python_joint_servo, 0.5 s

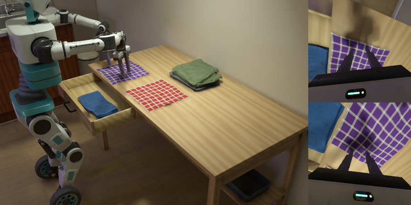R joints 90 13 -104 71 88 -74 -57, 562 -62 849, 12 -2 -99, 89 44 10, 51. L joints 87 29 -98 81 -96 75 -11, 560 147 850, 13 -2 -99, 89 44 10, 51. Torso joints 351. Base. Camera -255 -1770 1771, 44 73 -53, 85 -53 -2
right.servo_j([1.577, 0.230, -1.818, 1.246, 1.536, -1.292, -0.993])
right.gripper.move(0.051)
left.servo_j([1.513, 0.507, -1.703, 1.411, -1.684, 1.309, -0.186])
left.gripper.move(0.051)
torso.move(0.351)
base.move(0.000, 0.000, 0.000)

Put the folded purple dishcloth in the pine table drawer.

right.servo_j([1.520, 0.117, -1.781, 0.949, 1.628, -1.352, -0.848])
left.servo_j([1.484, 0.360, -1.691, 1.122, -1.588, 1.373, -0.688])
torso.move(0.350)
